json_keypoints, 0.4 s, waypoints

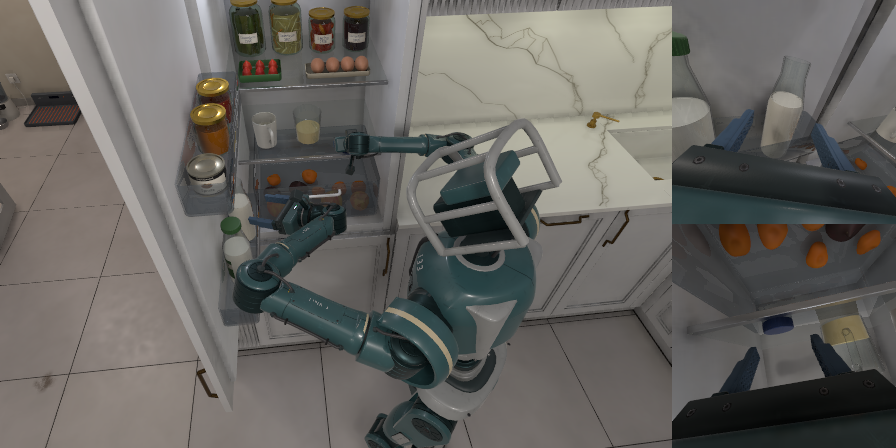R 635 -362 265, 61 -56 -56, 67 74 0, 72. L 568 101 342, 94 30 -18, 30 -95 0, 81. Camera -93 624 1145, 43 -54 -72, -78 -62 0
{"right": {"points": [561.8, -295.5, 332.7, 604.5, -396.2, 265.2, 666.4, -328.1, 265.5]}, "left": {"points": [455.4, 65.3, 362.8, 583.2, 52.5, 341.8, 553.0, 148.9, 341.8]}}

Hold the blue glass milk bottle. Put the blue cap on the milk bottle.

{"right": {"points": [584.9, -298.8, 294.9, 613.2, -408.2, 233.6, 685.2, -350.8, 233.7]}, "left": {"points": [524.5, 86.9, 341.4, 652.4, 73.9, 320.5, 622.2, 170.3, 320.4]}}
